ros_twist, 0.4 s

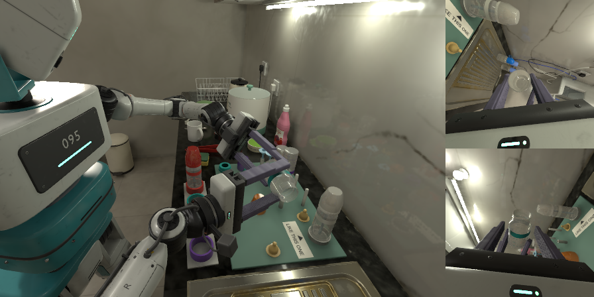R 583 47 273, 77 64 0, 0 0 -100, 80. L 574 84 273, 68 -69 -24, 46 14 88, 55. Base. Camera 498 -359 589, -9 86 -51, 99 12 3

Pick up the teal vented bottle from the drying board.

right_twist: {linear: {x: 0.008, y: 0.006, z: 0.000}, angular: {x: -0.02, y: -0.01, z: 0.00}}
right_gripper: {position: 0.049}
left_twist: {linear: {x: 0.000, y: 0.000, z: 0.000}, angular: {x: 0.00, y: 0.00, z: 0.00}}
left_gripper: {position: 0.053}
cmd_vel: {linear: {x: 0.000, y: 0.000}, angular: {z: 0.000}}
